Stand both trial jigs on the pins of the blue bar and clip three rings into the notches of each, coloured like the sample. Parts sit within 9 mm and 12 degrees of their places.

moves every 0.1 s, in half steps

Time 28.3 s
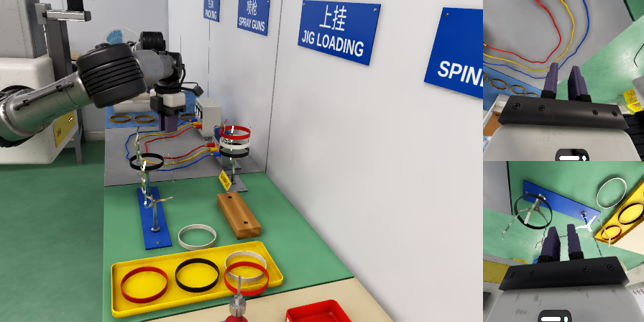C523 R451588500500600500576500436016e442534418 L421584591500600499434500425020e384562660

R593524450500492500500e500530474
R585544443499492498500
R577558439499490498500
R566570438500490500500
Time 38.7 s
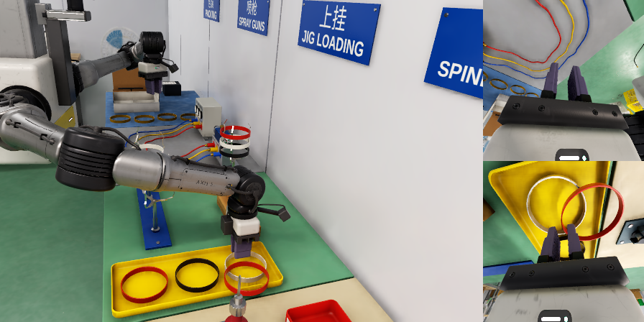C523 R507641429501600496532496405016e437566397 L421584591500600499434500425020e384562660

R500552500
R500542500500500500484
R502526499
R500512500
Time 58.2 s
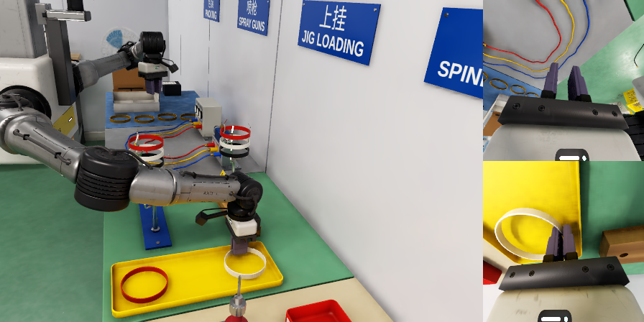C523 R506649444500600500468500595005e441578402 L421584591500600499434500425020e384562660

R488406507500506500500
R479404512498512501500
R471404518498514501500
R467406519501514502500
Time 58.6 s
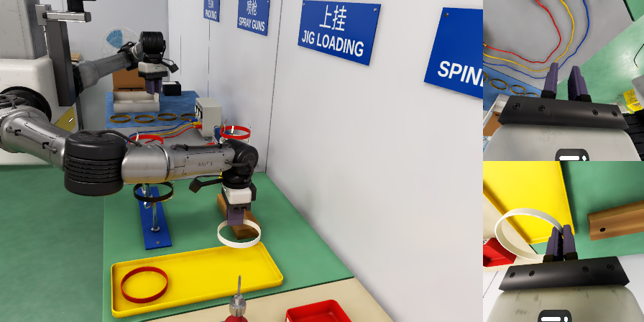C523 R501626447500600500477501597005e438568398 L421584591500600499434500425020e384563660

R464406522501516502500e487458487
R461410524500518500500e486458489
R456414528500518500500e484458490
R450418531500518503500
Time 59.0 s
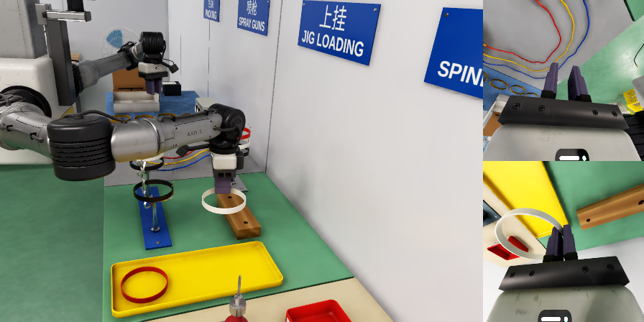C523 R493609452501600500488500599005e434560395 L421584591500600499434500425020e384563660

R445420534501518502500
R441428538500518500500
R433438542500518500500
R426446545500518503500
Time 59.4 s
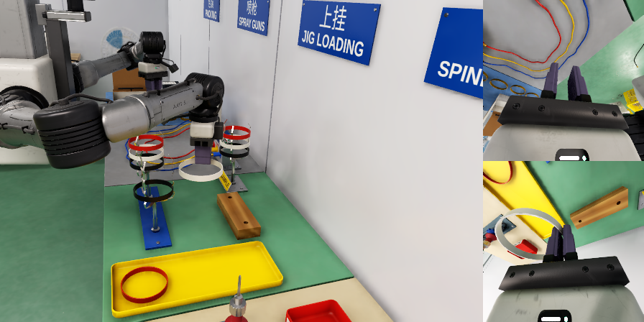C523 R478592461501600500503500600005e432553394 L421584591500600499434500425020e384563660

R421460549501518502500
R418472552501516502500e498472507
R415488554501516502500e502474512
R415500554501514502500e507480515
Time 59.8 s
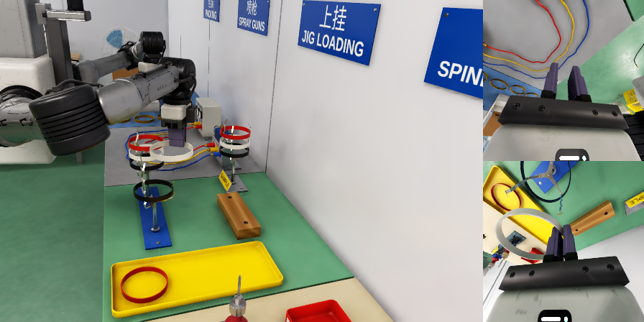C523 R460587472500600500516500599005e431548395 L421584591500600499434500425020e384562660

R424512549501512502500
R438516541500508500500
R465514524
hold
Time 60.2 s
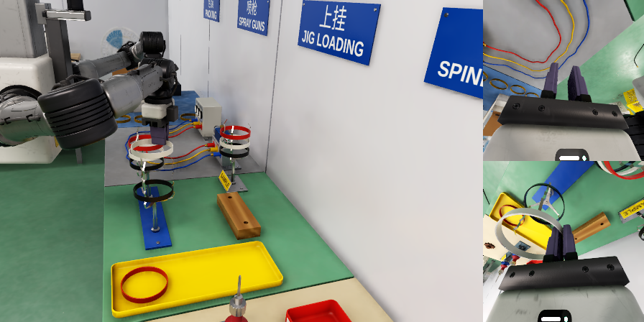C523 R450590479501600500520500598005e433546399 L421584591500600499434500425020e384562660

R498500501501500502500
hold
R500502500
R502514499
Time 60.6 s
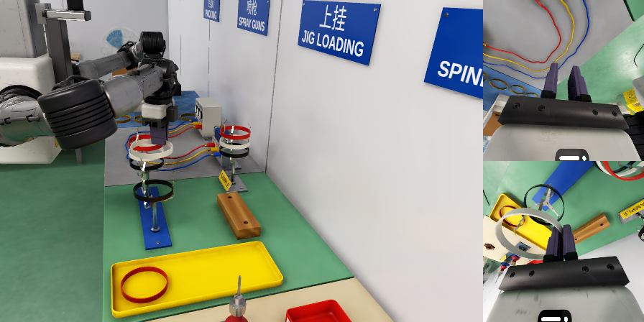C523 R449590479500600500520500598005e433546398 L421584591500600499434500425020e384562660

R500528497
R499540498
R498548501
R500554503e507518502
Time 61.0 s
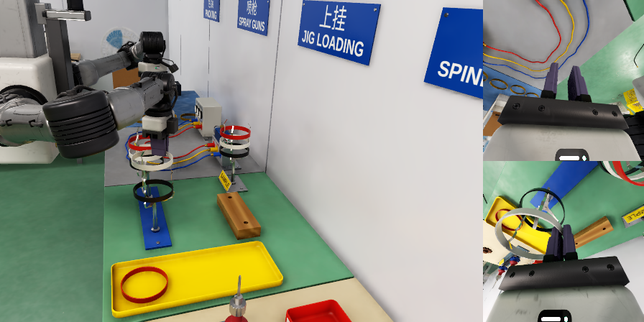C523 R449597478500600500520500598005e434550398 L421584591500600499434500425020e384562660

R500556503
R500554503
R501550502
R500538500
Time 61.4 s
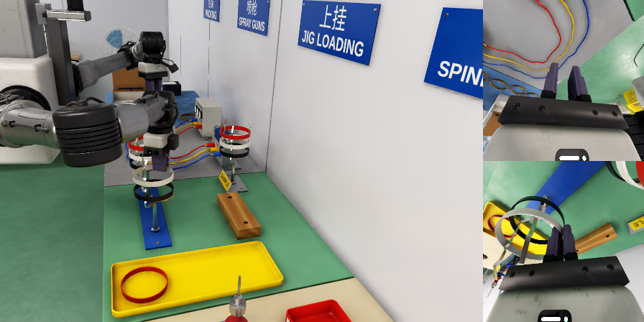C523 R449610479500600500520500598005e436555399 L421584591500600499434500425020e384562660

R500522500500500500511
R500510500
hold
hold
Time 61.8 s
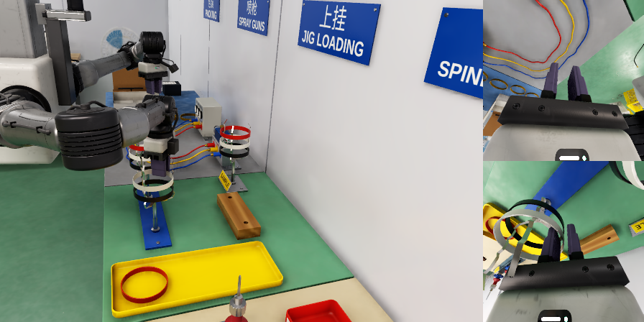C523 R449612479500600500520500598016e437557399 L421584591500600499434500425020e384562660

hold
hold
hold
hold
hold
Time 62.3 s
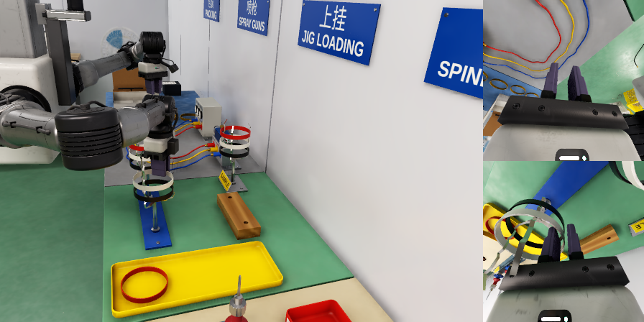C523 R449612479500600500520500598016e437556399 L421584591500600499434500425020e384562660

R500466500
R500430500
R502408499e486452499
R501402494e482450497
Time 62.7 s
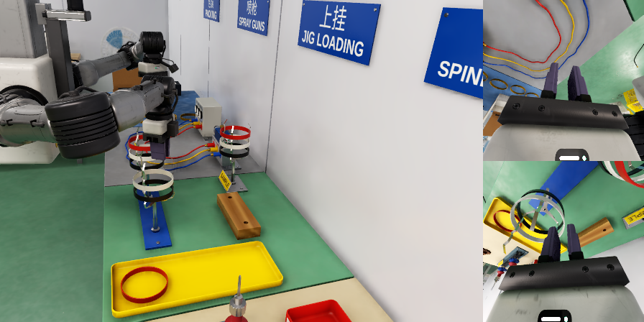C523 R450600479500600500520500598016e435551398 L421584591500600499434500425020e384562660

R504408473500502500500e469462481
R507422445500504500500
R511446421500506500500
R512472407500508500500
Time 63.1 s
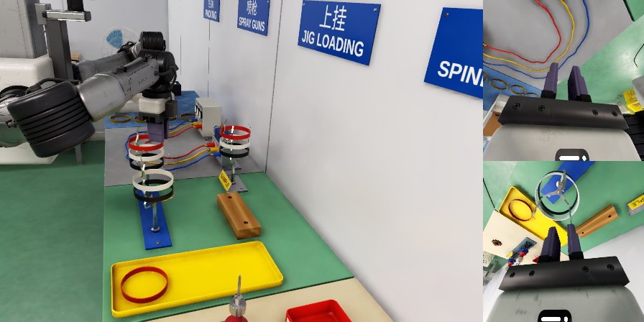C523 R451582466500600500524500597016e426546391 L421584591500600499434500425020e384562660

R514502403498508501500
R514524403498508501500
R513546409500508500500
R511560416500510500500
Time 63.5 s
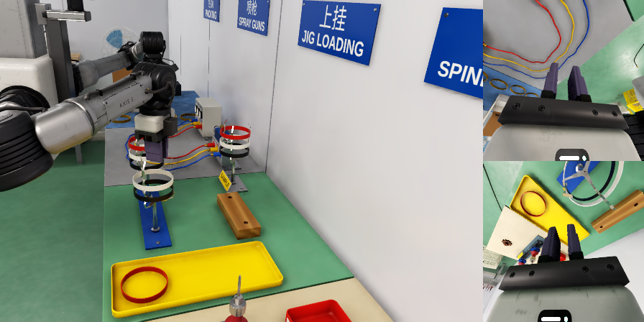C523 R454589446500600501530499596016e413556379 L421584591500600499434500425020e384562660

R510572427500510500500e449540467
R511580434499510498500e450532471
R508586444499508498500e457534476
R506590451500508500500
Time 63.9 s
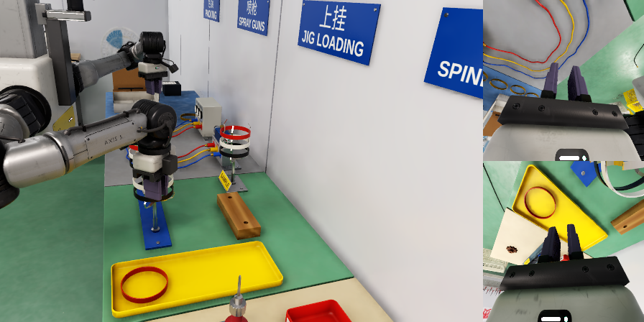C523 R456606432500600500536500593016e403564372 L421584591500600499434500425020e384562660

R505594459500510500500
R506598467500510500500
R503600475500508500500
R502600480499506498500
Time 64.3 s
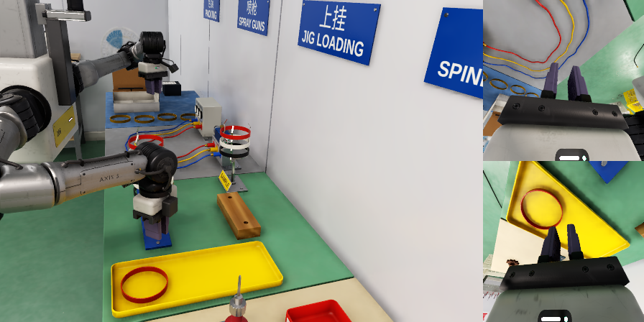C523 R457625426499600501542500591016e399570370 L421584591500600499434500425020e384562660

R501590489499506498500
R501574494
R502542499500502500500
R500514500
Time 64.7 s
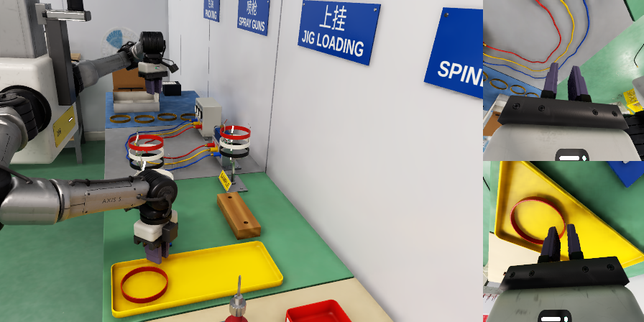C523 R458641424500600500544500590016e400573370 L421584591500600499434500425020e384562660

hold
hold
R500522500
R500544500
R500550500e515504506
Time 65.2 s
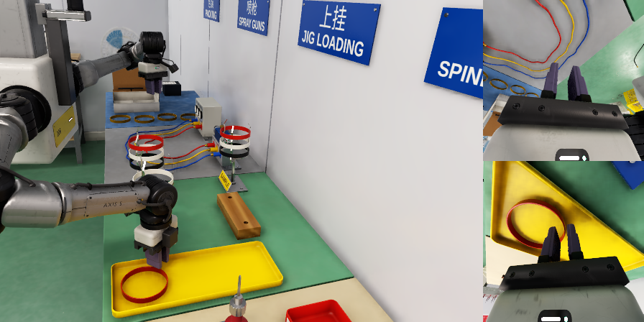C523 R458646424500600500544500590016e401574371 L421584591500600499434500425020e384562660

R500542500500500500484e515502506
R500528500e507502502
R500512500e504502502
R500502500
